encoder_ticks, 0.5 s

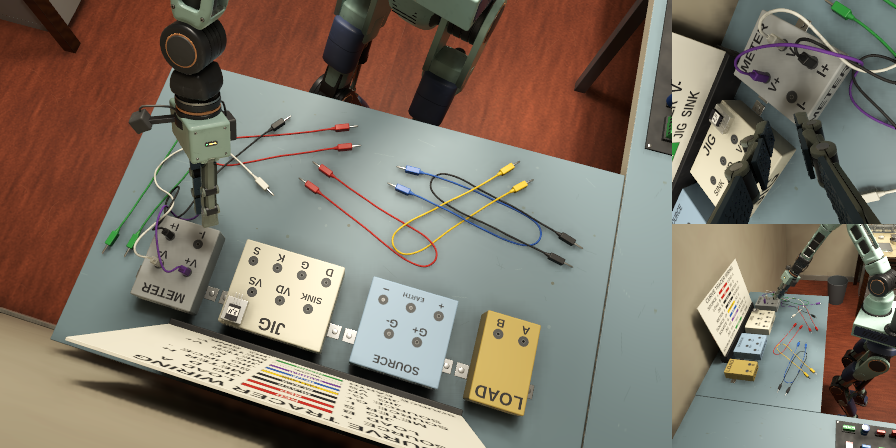R joints 19 37 12 111 66 12 -47, 624 -10 924, 50 23 -84, -33 -84 -42, 26. Torso joints 388. Base. Camera 729 342 1772, -23 -18 -95, -58 81 -1
2267,2467,2189,3309,2794,2188,1512,26,388,0,0,2048

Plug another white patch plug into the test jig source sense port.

2156,2461,2008,3264,2676,2393,1862,26,389,0,0,2048
